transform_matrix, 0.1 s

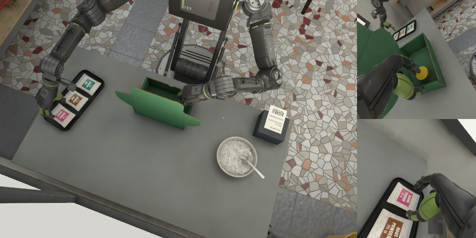R 691 -430 68, 0 1 -100, 96 -27 0, 61, tips 15 9 124, 24 85 126, 6 85 125, -9 40 66, -21 39 60. L 468 98 122, 1 -1 -100, -18 98 -1, 34, tips 15 -22 124, 24 -72 125, 6 -72 125, -10 -41 66, -22 -39 60. Base. Camera 893 154 1134, -30 -7 -95, -34 94 4
right matrix: 0.265 0.964 0.003 0.691 0.964 -0.266 0.006 -0.430 0.006 0.001 -1.000 0.068; gripper: 0.061; thumb: 0.015 0.009 0.124; index: 0.024 0.085 0.126; middle: 0.006 0.085 0.125; ring: -0.009 0.040 0.066; little: -0.021 0.039 0.060
left matrix: -0.983 -0.183 0.006 0.468 -0.183 0.983 -0.007 0.098 -0.005 -0.008 -1.000 0.122; gripper: 0.034; thumb: 0.015 -0.022 0.124; index: 0.024 -0.072 0.125; middle: 0.006 -0.072 0.125; ring: -0.010 -0.041 0.066; little: -0.022 -0.039 0.060
base: 0.000 0.000 0.000

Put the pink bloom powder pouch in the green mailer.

right matrix: 0.266 0.964 0.003 0.691 0.964 -0.266 0.004 -0.430 0.005 0.001 -1.000 0.068
left matrix: -1.000 -0.031 0.004 0.464 -0.031 0.999 -0.006 0.106 -0.004 -0.006 -1.000 0.119; ring: -0.011 -0.041 0.066; little: -0.021 -0.038 0.060
